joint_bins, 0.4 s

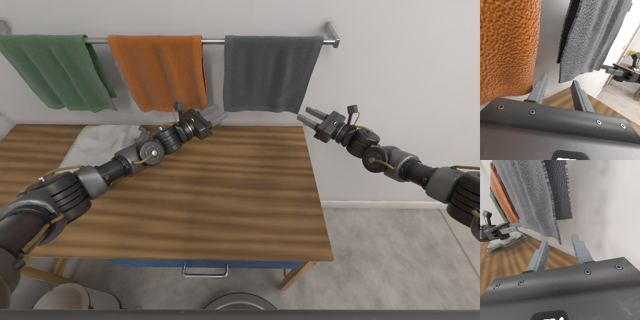R joints 54 40 -83 65 18 27 71, 726 -229 1012, 67 74 0, 74 -67 0, 45. L joints 49 25 -70 67 6 15 56, 735 74 1014, 67 -75 0, -75 -67 0, 45. Torso joints 831. Base. Head 0 52. Camera 125 0 1520, 61 0 -79, 0 -100 0

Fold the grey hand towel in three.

133 111 130 109 123 130 127 104 136 109 129 101 125 135 127 105 128 128 128 128 128 128
